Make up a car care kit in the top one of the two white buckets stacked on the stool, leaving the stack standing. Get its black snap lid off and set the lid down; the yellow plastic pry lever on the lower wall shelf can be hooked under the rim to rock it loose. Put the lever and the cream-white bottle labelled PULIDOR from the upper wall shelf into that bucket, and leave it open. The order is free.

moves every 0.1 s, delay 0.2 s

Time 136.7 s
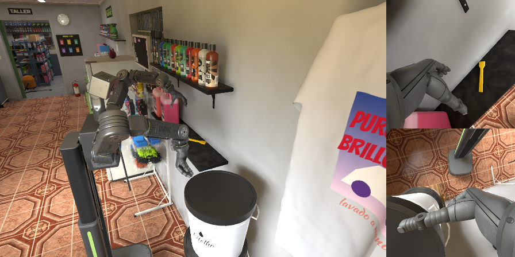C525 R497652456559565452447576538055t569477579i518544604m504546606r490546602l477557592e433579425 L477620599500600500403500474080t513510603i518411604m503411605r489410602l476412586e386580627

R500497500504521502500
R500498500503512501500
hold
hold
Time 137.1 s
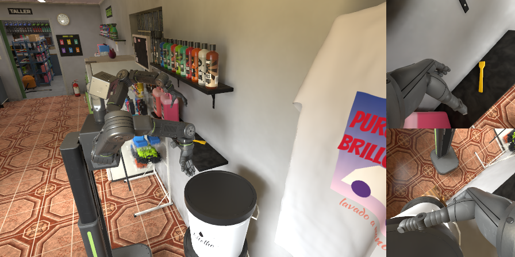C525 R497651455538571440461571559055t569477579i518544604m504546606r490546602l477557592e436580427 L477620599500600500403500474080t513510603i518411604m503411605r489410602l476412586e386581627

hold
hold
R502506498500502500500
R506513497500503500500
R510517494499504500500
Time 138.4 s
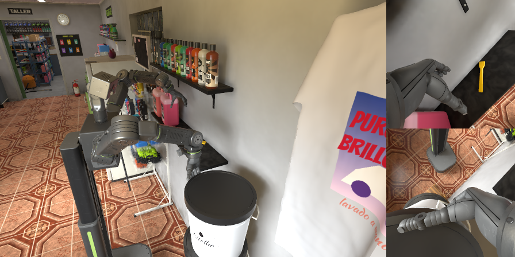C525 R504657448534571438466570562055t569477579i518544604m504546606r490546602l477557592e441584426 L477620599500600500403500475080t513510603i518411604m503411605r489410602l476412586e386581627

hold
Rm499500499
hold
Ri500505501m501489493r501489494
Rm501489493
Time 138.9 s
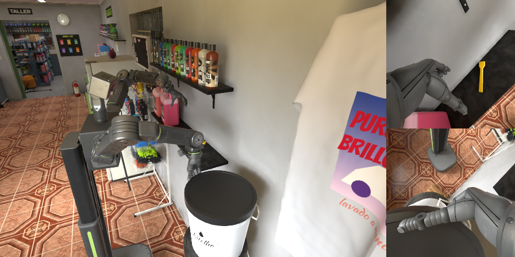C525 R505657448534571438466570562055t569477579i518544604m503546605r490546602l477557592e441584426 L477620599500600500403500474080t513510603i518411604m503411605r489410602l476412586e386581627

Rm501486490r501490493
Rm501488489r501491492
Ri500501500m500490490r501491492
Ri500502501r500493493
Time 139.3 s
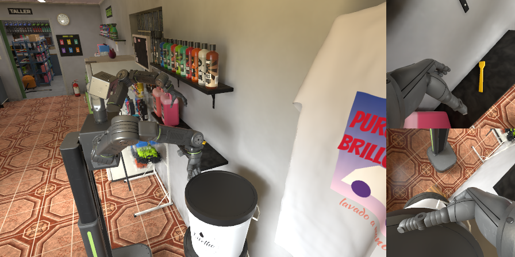C525 R505657448534571438466570562051t569477579i518548605m504533596r491535595l477557592e441584426 L477620599500600500403500474080t513510603i518411604m503411605r489410602l476412586e386581627

Ri501505502r500494493
Ri501509502r500496494
Ri500503501m500497498r501501497
Ri500501500m500497498r500505499
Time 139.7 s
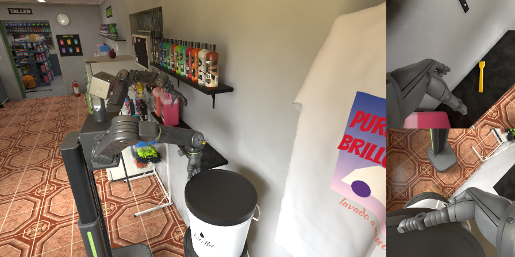C525 R505657448534571438466570562049t569477579i518550606m504527589r491528588l477557592e441584426 L477620599500600500403500474080t513510603i518411604m503411605r489410602l476412586e386581627

Ri500499499r499507500
Ri500497498r499506500
Ri499496498r500502498
Ri500498499r500497497
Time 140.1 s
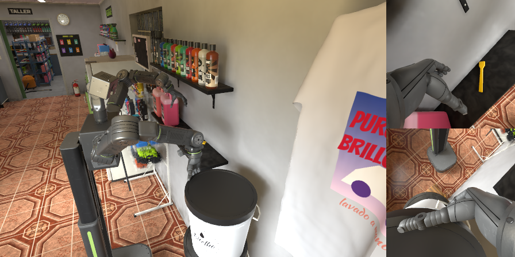C525 R505657448534571438466571562048t569477579i518550605m504525588r491534587l477557592e441584426 L477620599500600500403500474080t513510603i518411604m503411605r489410602l476412586e386581627

Ri500489496r501492496l500498500
Ri500488494r502493499
Ri499490494r502493499
Ri499495496r503495500
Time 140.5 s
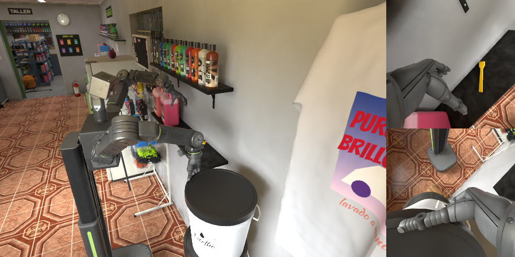C525 R505657448534571438466571562044t569477579i518541602m504524588r491530584l477556592e441584426 L477620599500600500403500475080t513510603i518411604m503411605r489410602l476412586e386581627

Ri499496496r501498501
Ri500497496r499503501
Ri500497496r498506501
Ri500498496r498506500
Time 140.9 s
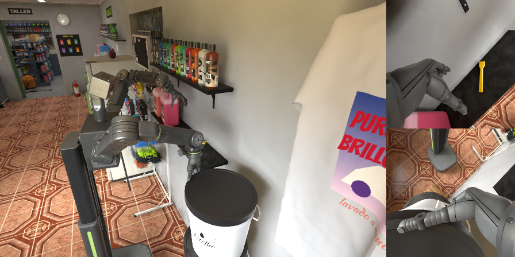C525 R505657448534571438466571562039t569477579i517533595m504524587r494526585l477555592e441584426 L477620599500600500403500474080t513510603i518411604m503411605r489410602l476412586e386581627

Rr499506500
Ri500499498r499504499
Rr499501498
Rr500496498
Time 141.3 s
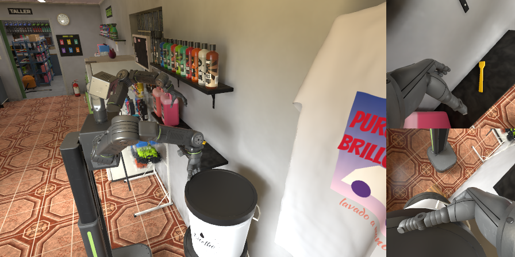C525 R505657448534571438466571562038t568477579i517530591m504524587r492534586l477555592e441584426 L477620599500600500403500475080t513510603i518411604m503411605r489410602l476412586e386581627

Rr500492499
Rr502493499
Rr502493499
Rr502496500
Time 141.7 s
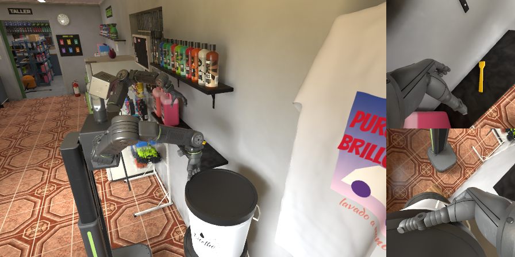C525 R505657448534571438466571562038t568477579i517530590m504524587r491529585l477555592e441584426 L477620599500600500403500474080t513510603i518411604m503411605r489410602l476412586e386581627

Rr501500501
Rr500505501
R499495500r498507501
R498490500r498507501
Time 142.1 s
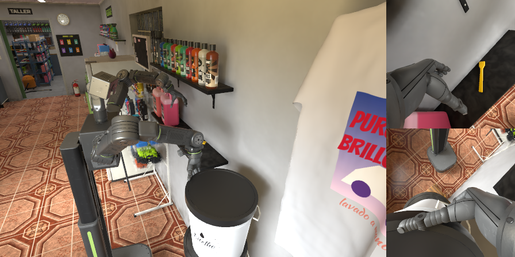C525 R505657448534571438466571562038t569477579i517530590m504524587r493526585l477555592e441584426 L477620599500600500403500474080t513510603i518411604m503411605r489410602l476412586e386581627

R498484500499500500500r498507500
R498481500497500499500r499504499
R500480499495500497500r500498499
R501482497493500496500r501495500
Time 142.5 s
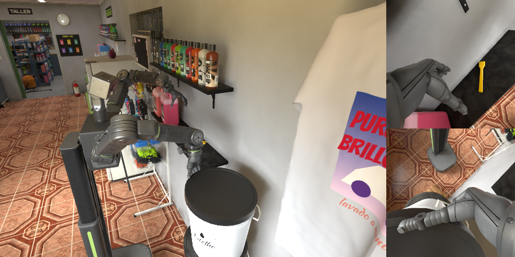C525 R505654448534571438466571562038t569477579i517530590m504524587r491535586l476555592e440583426 L477620599500600500403500475080t513510603i518411604m503411605r489410602l476412586e386581627

R502481496490500495500
R502479495488500494500r500495499
R502476495487500493500r500494498
R502475495487500492500r499494497
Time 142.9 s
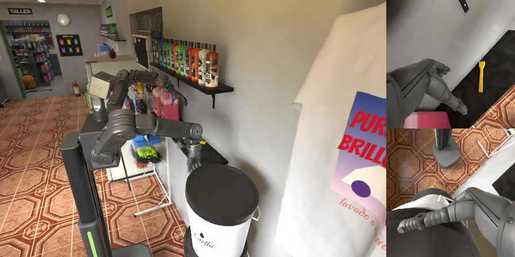C525 R506647447537563432469578555038t569477579i517530590m504524587r492531586l476555592e438579429 L477620599500600500403500474080t513510603i518411604m503411605r489410602l476412586e386581627

R502479494487500492500r499497498e497491510
R503488493488500493500r500501499e502499504
R504495493488500493500r501505500e505502503
R505499492488500493500r500508501
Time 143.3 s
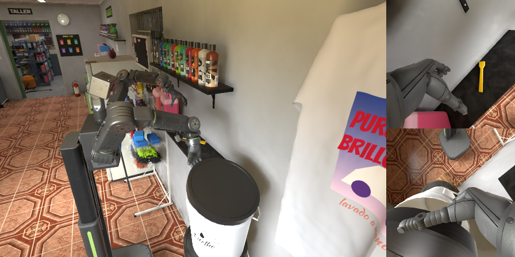C525 R507639445542548423477587542038t569477579i517530590m504524587r491526584l477555592e436575434 L477620599500600500403500475080t513510603i518411604m503411605r489410602l476412586e386580627

R504499493489500494500r499508502
R503499494490500495500r499506503e505500505
R501499497493500496500r500500502
Rr501496500
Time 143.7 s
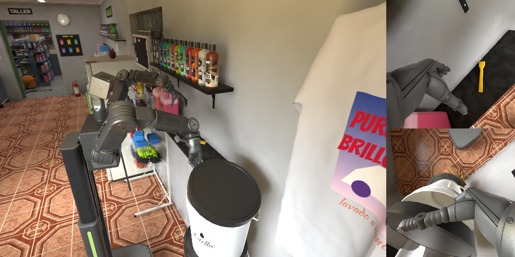C525 R509638442545534418483594530038t569477579i517530590m504524587r491535585l477555592e437574435 L477620599500600500403500474080t513510603i518411604m503411605r489410602l476412586e386581627

R499499499r501495499
Ri499500500r500496499
Rr500498499
hold
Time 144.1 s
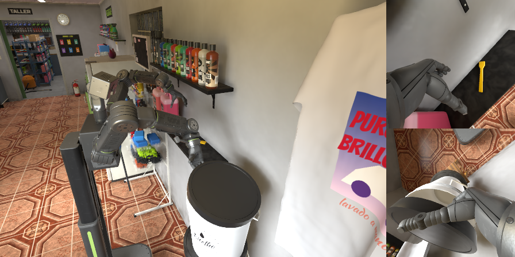C525 R510638441546529416486596526038t569477579i517530590m504524587r492532586l477555592e438575436 L477620599500600500403500475080t513510603i518411604m503411605r489410602l476412586e386581627

Rt494500505i500499499
Rt482500512i501499499
Rt482500511
Rt482500509
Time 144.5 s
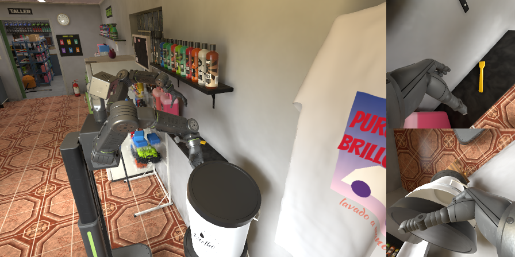C525 R510638441546529416486596526038t565477582i516530590m504524587r492530585l477555592e438575436 L477620599500600500403500474080t513510603i518411604m503411605r489410602l476412586e386581627

Rt481500507i501499500
Rt479500506i500499500
Rt479500505
Rt480501503i499500501
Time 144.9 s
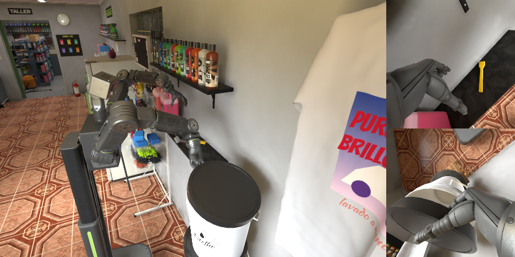C525 R510638441546529416486596526038t539476594i517529590m504524587r492530585l477555592e438575436 L477620599500600500403500475080t513510603i518411604m503411605r489410602l476412586e386581627

Rt487500501i499501501
Ri499501500
Ri500501499
Ri500501498
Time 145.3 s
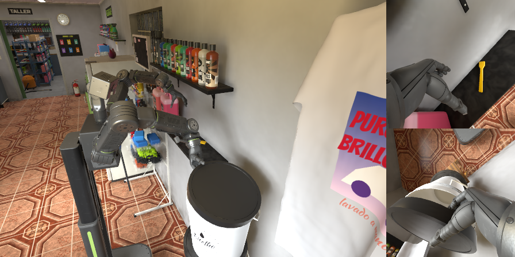C525 R510638441546529416486596526033t517482600i516530591m504524587r492530585l477555592e438575436 L477620599500600500403500474080t513510603i518411604m503411605r489410602l476412586e386581627

Ri501500497
Ri501499498
Ri501497500
Rt499506503i500502504m500506503r499506507l500507500
Rt499516506i500505506m500512512l501514500
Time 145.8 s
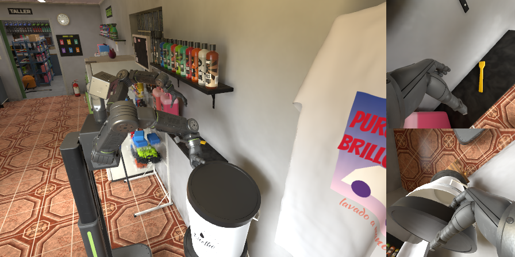C525 R510638441546529416486596526036t516479599i517530588m504524587r492530585l477555592e438575436 L477620599500600500403500474080t513510603i518411604m503411605r489410602l476412586e386581627

Rt498523506i501509507m500512511r499505506
Rt498530505i502509507m499512510r500504505l500508500
Rt500539500i501507505m499508505r500503504
Rt502540494i500503503m500505503r500503504
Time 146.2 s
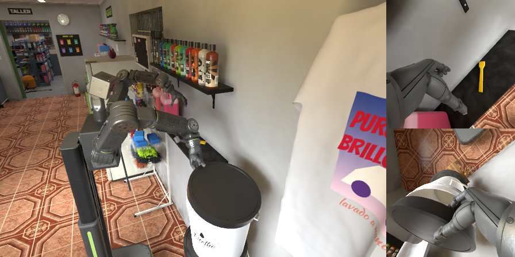C525 R510638441546529416486596526027t514497605i517537596m504535598r491536593l477568592e438575436 L477620599500600500403500474080t513510603i518411604m503411605r489410602l476412586e386581627

Rt504539488i499499502r499502503
Rt503539484i498493500r499500502
Rt502538482i498492500r500496500
Rt500538481i498491499r501492497
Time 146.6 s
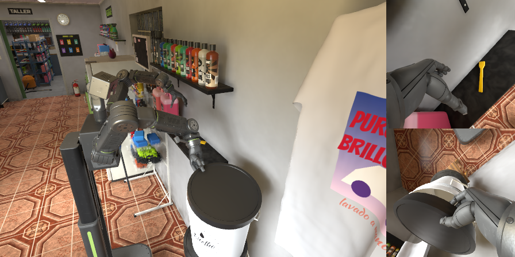C525 R510638441546529416486596525012t515522606i518550604m504542602r490543600l477570592e438575436 L477620599500600500403500475080t513510603i518411604m503411605r489410602l476412586e386581627

Rt500538480i499488497r502487493
Rr503486492
Rr504486492
hold
hold
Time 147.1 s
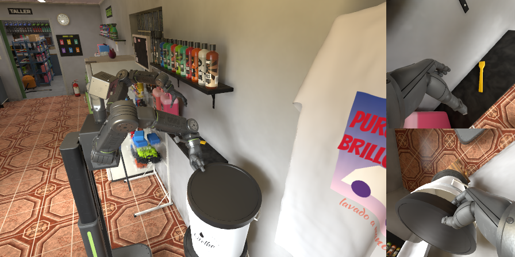C525 R509638441546528416486596524013t512523605i516553606m504542602r487543599l473570592e438574436 L477620599500600500403500475080t513510603i518411604m503411605r489410602l476412586e386581627

R499500500500499499500
R498499499498498497500
R498498497494498494500e499501497
R498497496491497492500e501503495
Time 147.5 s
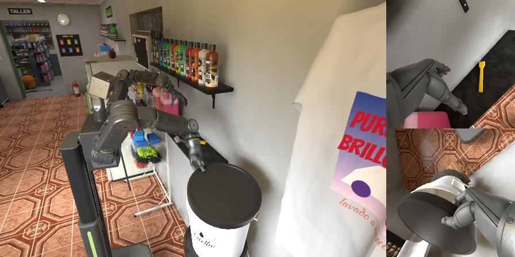C525 R510638441546527415486596524012t513523605i516553606m504542602r489542599l476570592e438574437 L477620599500600500403500474080t513510603i518411604m503411605r489410602l476412586e386581627

R499496495489497490500e501502498
R499495495488496489500e500498503
R499493494487495489500e499497505
R499490493486494490500t506531483r501505502e497497502
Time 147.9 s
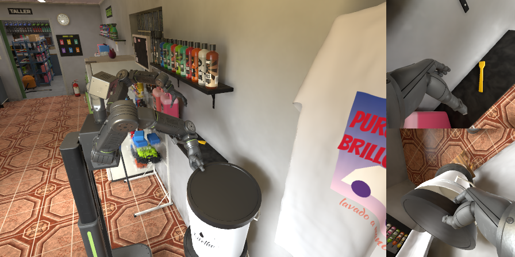C525 R510637440550514415494599513008t513527604i516552606m504542602r490538597l476570592e438574436 L477620599500600500403500474080t513510603i518411604m503411605r489410602l476412586e386580627

R498481491487491493500t507530483r501507503
R496473489487488496500t506529483i500492498r502507503
R495469487488487498500t505529482i500492498m500495499r501503502
R495469488489487499500t503528481i500491497m500490497r499498499
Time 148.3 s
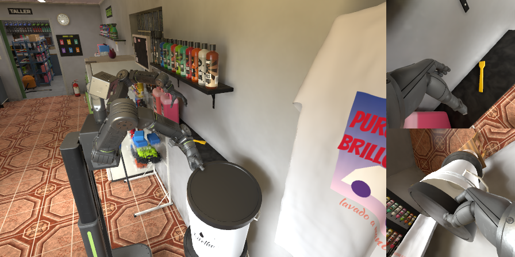C525 R510633438556494418506600496001t515533602i516548605m504545603r491542598l476570592e437573437 L477620599500600500403500474080t513510603i518411604m503411605r489410602l476412586e386581627

R496474491491490500500t503529480m500489496r499496498
R497480494493493500500
R498489497496496500500
hold
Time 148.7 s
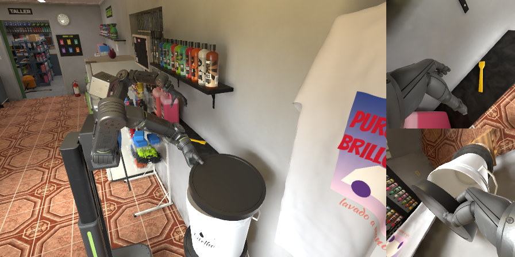C525 R509623434568483428509598485000t516534602i515547605m503546604r491543599l476570592e428571433 L477620599500600500403500475080t513510603i518411604m503411605r489410602l476412586e386581627

R499498499
hold
hold
hold
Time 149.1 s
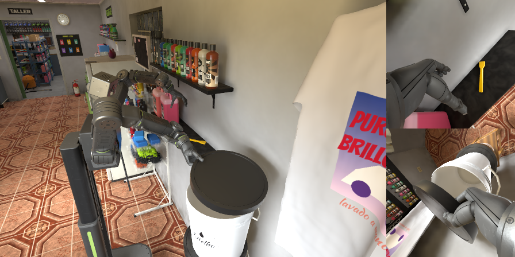C525 R509620433570481432509598482000t516534602i515547605m502545604r491542599l476570592e425570432 L477620599500600500403500474080t513510603i518411604m503411605r489410602l476412586e386581627

hold
R498500502498497499500
R498500504497493499500e499505490
R497500505496488499500e495510481
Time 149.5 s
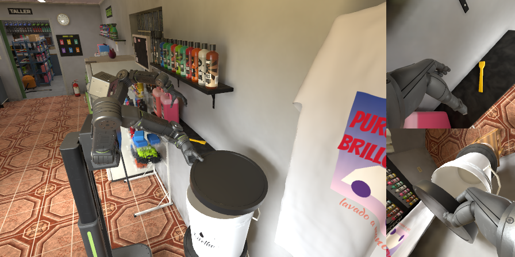C525 R509620433570481431509598482000t516534602i515547605m502545604r491542599l476570592e425570432 L477620599500600500403500475080t513510603i518411604m503411605r489410602l476412586e386581627

R496499507495485499500e491512477
R495500508494481499500e487511479
R496500509493479499500e484509480
R496500510494478499500e482510479
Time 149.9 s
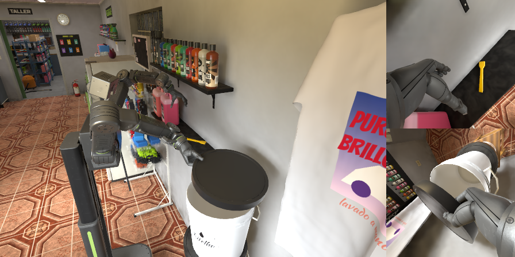C525 R509620435577478441512597479000t516534602i515547605m502545604r491542599l476570592e423573427 L477620599500600500403500475080t513510603i518411604m503411605r489410602l476412586e386580627

R496500510495477498500e481519471
R497500510496477498500e480528464
R497500510498476498500
R497501510499476498500
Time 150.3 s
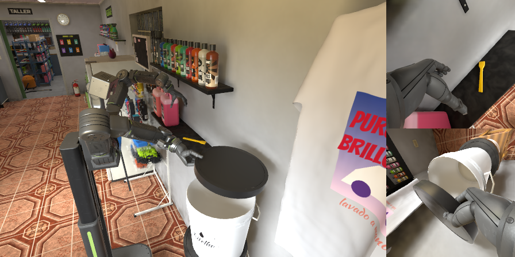C525 R509620439589474464518595476000t516534602i515547605m502545604r491542599l476570592e417576419 L477620599500600500403500475080t513510603i518411604m503411605r489410602l476412586e386581627

R496501511499476499500
R496502512499476499500e477517483
R495504514500476499500e479514487
R494506515500477499500e481516487
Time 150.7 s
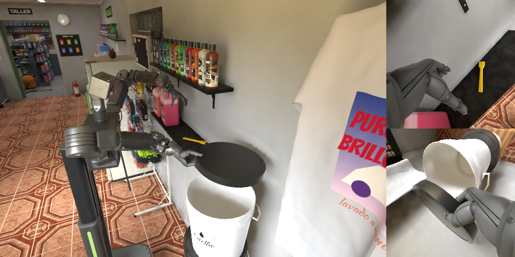C525 R508620443595472491526595481000t516534602i515547605m502545604r491542599l476570592e409586408 L477620599500600500403500475080t513510603i518411604m503411605r489410602l476412586e386581627

R493507516500477499500e485523485
R493509518500477499500e489529483
R492511520500476499500e493532483
R491515524500476499500e497532484
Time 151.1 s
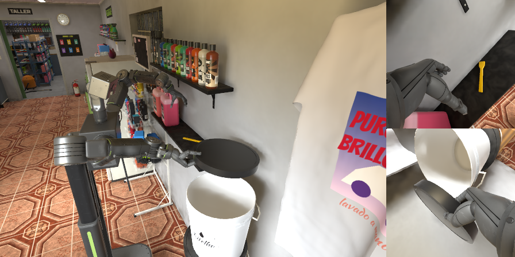C525 R507622449594471517531594489000t516534602i515547605m502545604r491542599l476570592e402592404 L477620599500600500403500475080t513510603i518411604m503411605r489410602l476412586e386581627

R489517528501476499500e502531487
R488521533501476499500e507529489
R487524537501476499500
R487528541501476498500
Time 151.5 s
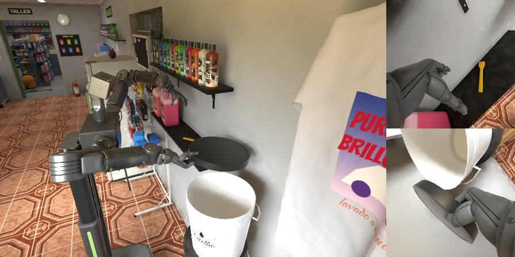C525 R504627458585470543534594498000t516534602i515547605m502545604r491542599l476570592e400602398 L477620599500600500403500475080t513510603i518411604m503411605r489410602l476412586e386581627

R487532544501477498500
R488536548502477499500
R488538550502478499500
R489539551502479499500
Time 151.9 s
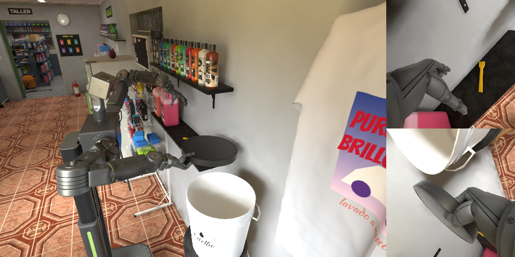C525 R500637472570468564534593509000t516534602i515547605m502545604r491542598l476570592e406612395 L477620599500600500403500474080t513510603i518411604m503411605r489410602l476412586e386581627

R489539552501481499500
R490538551501482499500
R491537549502484499500
R492536547502485499500
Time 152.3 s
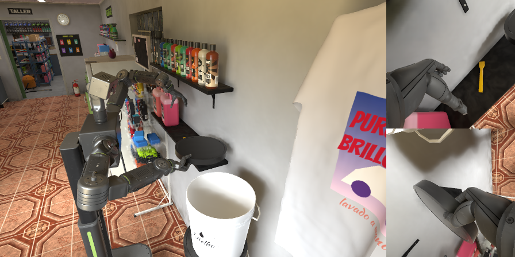C525 R496650490551466579532593519000t516534602i515547605m502545604r491542598l476570592e420626396 L477620599500600500403500474080t513510603i518411604m503411605r489410602l476412586e386581627

R492536544502487499500
R494532536501490499500
R497529526
R500523516
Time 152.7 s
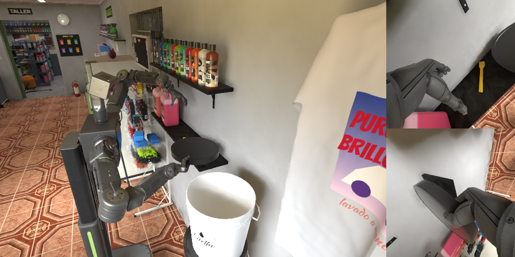C525 R494662506536464586529592527000t516534602i515547605m502545604r491542598l476570592e431644401 L477620599500600500403500474080t513510603i518411604m503411605r489410602l476412586e386581627

R500519510
R500512505
hold
hold
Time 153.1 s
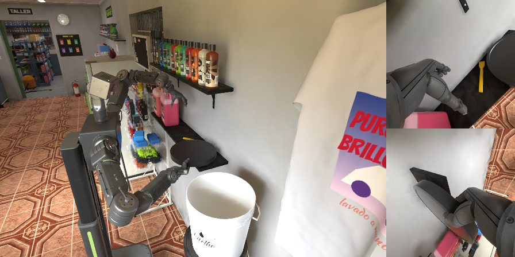C525 R494672513532463588528592528000t516534602i515547605m502545604r491542598l476570592e436654405 L477620599500600500403500474080t513510603i518411604m503411605r489410602l476412586e386581627

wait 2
R499500500t502516492i500496499m501498499r500499500
R499501500t500501500i500500501m500499500r500501500
R498502500t500499500i500501500m500501500l500501500
R498502500t500499499i500501499m499502500r500502500l500502500
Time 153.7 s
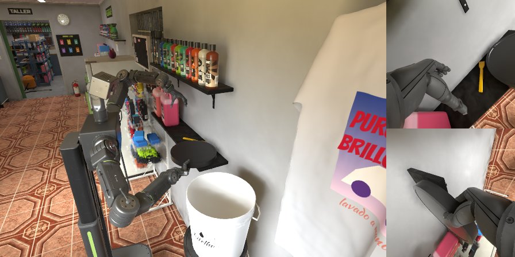C525 R494673514532463587528592528001t516533602i515548605m502545604r491542599l476570592e436655406 L477620599500600500403500474080t513510603i518411604m503411605r489410602l476412586e386581627

R498502500t500500499i500501499m499503500r500503500l500502500
R499502500t500499499i500503500m500504500r500504500l500503500
R499503500t498491501i500509500m500510500r500511502l500507498
R499503500t497482502i501514501m500512501r500515503l500511496
